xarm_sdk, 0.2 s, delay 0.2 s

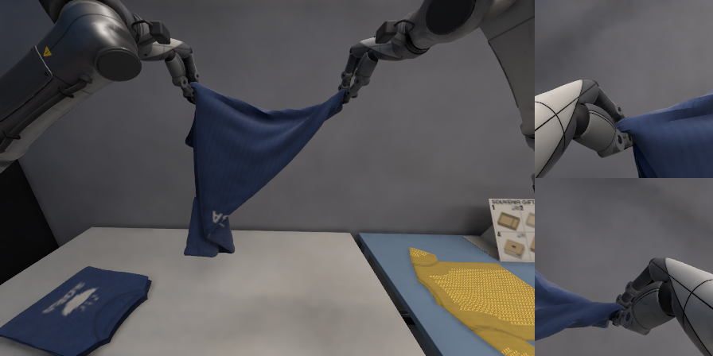R 645 -195 726, 60 13 -79, 77 16 62, 0, tips 17 39 135, 25 54 136, 9 57 138, -11 52 132. L 645 178 725, 60 -13 -79, -77 17 -62, 0, tips 17 -41 134, 26 -54 136, 5 -52 135, -11 -52 131. Base. Head 0 20. Camera 144 0 686, 94 0 -34, 0 -100 0
right.set_servo_cartesian([644.9, -195.0, 726.1, 141.8, 0.0, 102.0])
right.set_gripper_position(0)
right.move_thumb(16.6, 39.4, 135.3)
right.move_index(25.2, 54.0, 135.6)
right.move_middle(8.6, 56.9, 138.0)
right.move_ring(-11.0, 51.6, 131.6)
left.set_servo_cartesian([645.3, 178.0, 725.4, -141.9, 0.1, -102.1])
left.set_gripper_position(0)
left.move_thumb(16.9, -41.0, 134.5)
left.move_index(26.4, -54.3, 135.8)
left.move_middle(5.0, -52.0, 135.3)
left.move_ring(-11.0, -51.7, 131.5)
base.move(0.0, 0.0, 0.0)
head.move(0.0, 19.9)

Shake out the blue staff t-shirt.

right.set_servo_cartesian([613.2, -195.3, 741.9, 138.2, 0.2, 101.9])
right.move_thumb(22.6, 82.4, 112.3)
right.move_index(19.0, 31.1, 123.7)
right.move_middle(5.0, 40.2, 128.5)
right.move_ring(-11.0, 51.9, 131.6)
left.set_servo_cartesian([614.0, 177.7, 741.7, -138.4, -0.1, -102.0])
left.move_thumb(21.9, -80.7, 113.6)
left.move_index(18.1, -30.0, 123.7)
left.move_middle(5.4, -39.9, 128.2)
base.move(0.7, 0.0, 0.0)
head.move(-0.1, 19.9)
